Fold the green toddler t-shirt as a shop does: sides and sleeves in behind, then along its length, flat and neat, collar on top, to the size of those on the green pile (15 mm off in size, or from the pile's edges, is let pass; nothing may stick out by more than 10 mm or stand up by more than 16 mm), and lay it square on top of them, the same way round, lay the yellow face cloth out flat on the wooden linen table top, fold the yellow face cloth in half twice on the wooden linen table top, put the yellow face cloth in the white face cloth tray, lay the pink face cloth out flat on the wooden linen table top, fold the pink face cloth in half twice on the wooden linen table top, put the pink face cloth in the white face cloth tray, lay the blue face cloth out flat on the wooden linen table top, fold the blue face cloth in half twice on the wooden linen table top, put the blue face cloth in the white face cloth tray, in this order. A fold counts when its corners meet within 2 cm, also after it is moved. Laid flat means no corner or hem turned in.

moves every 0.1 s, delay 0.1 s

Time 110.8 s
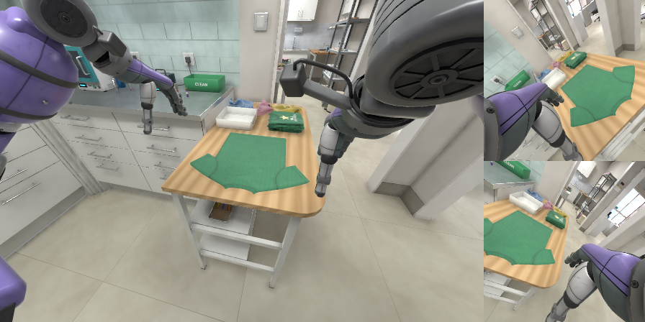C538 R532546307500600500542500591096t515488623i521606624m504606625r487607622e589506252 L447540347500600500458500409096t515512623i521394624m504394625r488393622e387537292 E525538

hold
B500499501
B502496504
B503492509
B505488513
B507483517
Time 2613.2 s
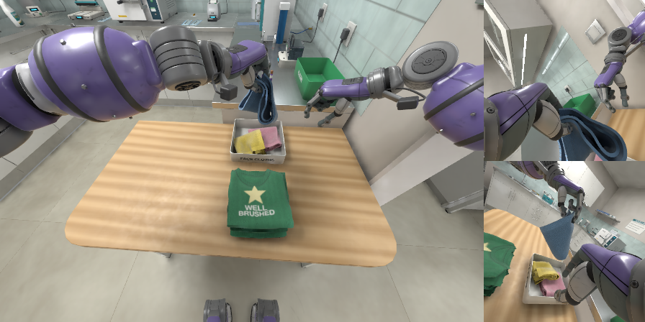C551 R548572348478597513416474548017t515525625i515569625m507544574r490540566e607545266 L507548352539582542444558440001t516465624i516443624m507455563r490457555e404531292 E500552

hold
hold
hold
hold
hold
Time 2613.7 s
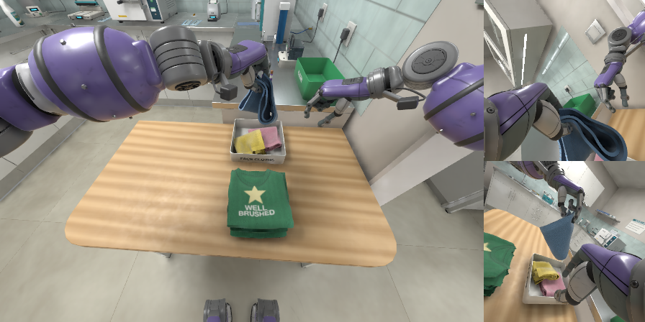C551 R548572348478597513416474548017t515525625i515569625m507544574r490540566e607545266 L507548352539582542444558440001t516465624i516443624m507455563r490457555e404531292 E500552

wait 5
R499500496501503501500t500499500i500501500 L500500502
R499500491502506502500 L499501504
R498499488503508503500 L499501506
R498499487504509504500t500499500i500501500 L498502507
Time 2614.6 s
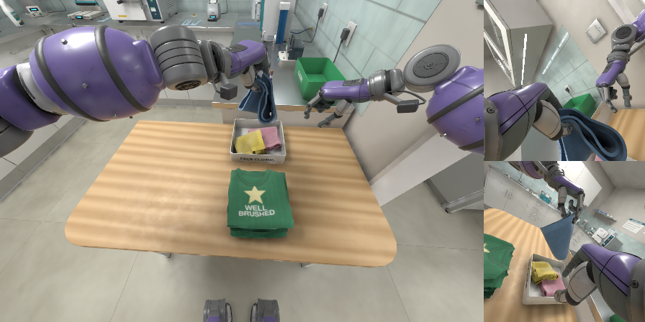C551 R548572347477596515418473551018t515524625i515570625m507544574r490540566e609545263 L507548353539582542444558440001t516465624i516443624m507455563r490457555e404530292 E500552

R497499486505510504500 L498502508
R497499485505511505500t500498500i500501500 L498503509
R496499485505512505500 L498502509
R496499485505513505500i500502500 L498502510
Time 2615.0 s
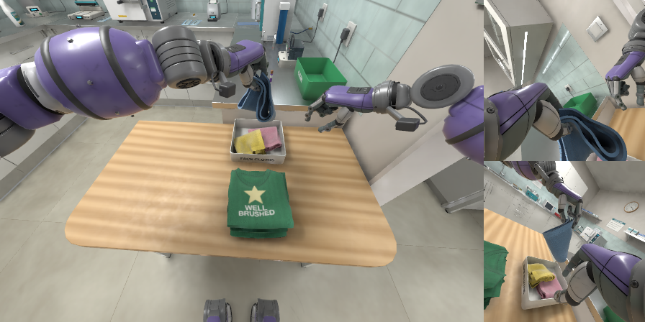C551 R546571341474593526430464561020t515523625i515571625m507544574r490540566e615541251 L506549357539582542444557440001t516465624i516443624m507455563r490457555e405531293 E500552

R496499487505514506500i500501500 L498502511
R496498488505514506500t500498500i500502500 L498503511
R496499491505514506500 L498503511
R495498493506515506500 L498503512
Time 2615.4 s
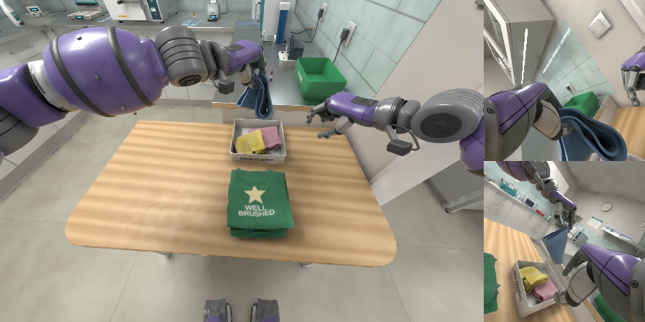C551 R545570336473589536443455569021t515522625i515572625m507544574r490540566e618538244 L505550361539582542444557440001t516465624i516443624m507455563r490457555e405530293 E500552

R493498496507515505500 L497503512
R490497499508516504500t500499500i499501500 L497503512
R485497503508516503500 L498503512
R479496506509516503500t500499500i500501500 L498503512
